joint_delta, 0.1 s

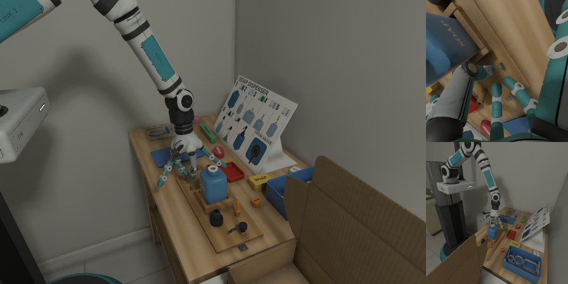R joints -10 50 104 -22 26 -70, 576 49 82, 5 -16 -99, -17 97 -17, 20, tips 0 -18 146, 112 -37 129, 11 15 146, -11 15 146, -109 -35 133. Torso joints 815. Camera 473 -716 633, 20 85 -49, 97 -24 -2

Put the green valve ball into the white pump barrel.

R495514484493521503495t500501500i500500500m498499500r501498500l496499496
